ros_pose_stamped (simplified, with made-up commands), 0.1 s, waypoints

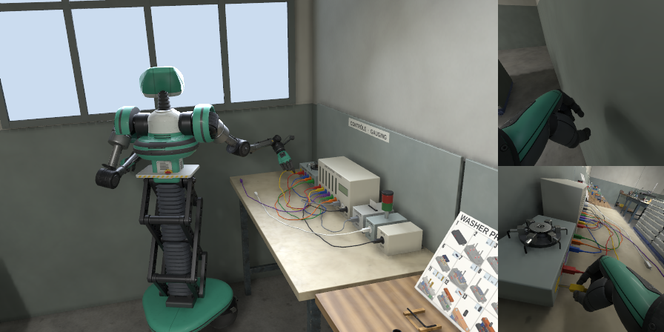R 401 -626 53, 4 -42 -91, -98 -18 4, 1, tips 14 35 124, 16 58 125, 7 45 63, -10 43 56, -22 41 51. L 282 365 100, 57 15 -81, 27 -96 2, 13, tips 15 -27 125, 15 -66 125, 6 -43 74, -10 -40 66, -22 -39 60. Base. Camera -2000 -735 850, 94 15 -30, 14 -99 -5
right_pose: {position: {x: 0.4015, y: -0.6265, z: 0.0535}, orientation: {x: 0.752, y: -0.622, z: 0.153, w: 0.155}}
right_gripper: {position: 0.0014}
right_thumb: {thumb_x: 0.0143, thumb_y: 0.0348, thumb_z: 0.1238}
right_index: {index_x: 0.0159, index_y: 0.0576, index_z: 0.1251}
right_middle: {middle_x: 0.0068, middle_y: 0.0448, middle_z: 0.0631}
right_ring: {ring_x: -0.0102, ring_y: 0.0430, ring_z: 0.0562}
right_little: {little_x: -0.0218, little_y: 0.0414, little_z: 0.0509}
left_pose: {position: {x: 0.2817, y: 0.3647, z: 0.0997}, orientation: {x: -0.941, y: -0.132, z: -0.310, w: 0.034}}
left_gripper: {position: 0.0127}
left_thumb: {thumb_x: 0.0148, thumb_y: -0.0273, thumb_z: 0.1248}
left_index: {index_x: 0.0151, index_y: -0.0665, index_z: 0.1254}
left_middle: {middle_x: 0.0065, middle_y: -0.0434, middle_z: 0.0740}
left_ring: {ring_x: -0.0100, ring_y: -0.0404, ring_z: 0.0657}
left_little: {little_x: -0.0216, little_y: -0.0392, little_z: 0.0596}
base: {forward: 0.0000, left: 0.0000, turn_left: 0.000}

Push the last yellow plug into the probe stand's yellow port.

right_pose: {position: {x: 0.4019, y: -0.6280, z: 0.0539}, orientation: {x: 0.752, y: -0.622, z: 0.154, w: 0.155}}
right_gripper: {position: 0.0000}
right_thumb: {thumb_x: 0.0177, thumb_y: 0.0577, thumb_z: 0.1149}
right_index: {index_x: 0.0209, index_y: 0.0334, index_z: 0.1140}
right_middle: {middle_x: 0.0067, middle_y: 0.0448, middle_z: 0.0629}
right_ring: {ring_x: -0.0096, ring_y: 0.0418, ring_z: 0.0566}
right_little: {little_x: -0.0211, little_y: 0.0405, little_z: 0.0516}
left_pose: {position: {x: 0.2816, y: 0.3649, z: 0.1002}, orientation: {x: -0.942, y: -0.133, z: -0.307, w: 0.032}}
left_gripper: {position: 0.0137}
left_thumb: {thumb_x: 0.0150, thumb_y: -0.0273, thumb_z: 0.1243}
left_index: {index_x: 0.0150, index_y: -0.0664, index_z: 0.1254}
left_middle: {middle_x: 0.0064, middle_y: -0.0434, middle_z: 0.0741}
left_ring: {ring_x: -0.0100, ring_y: -0.0404, ring_z: 0.0654}
left_little: {little_x: -0.0213, little_y: -0.0392, little_z: 0.0593}
base: {forward: 0.0001, left: -0.0001, turn_left: 0.000}
